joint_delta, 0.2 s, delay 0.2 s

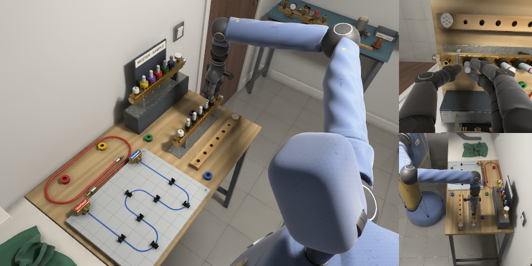R joints 117 54 -127 89 -76 15 19, 796 -543 165, 0 0 -100, -22 98 0, 16, tips 0 -20 177, 15 18 178, -15 18 178. Torso joints 735. Camera 85 301 1118, 45 -49 -75, -67 -74 9

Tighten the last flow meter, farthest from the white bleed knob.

R527484450502530521051501t500500500i500500500m500500500
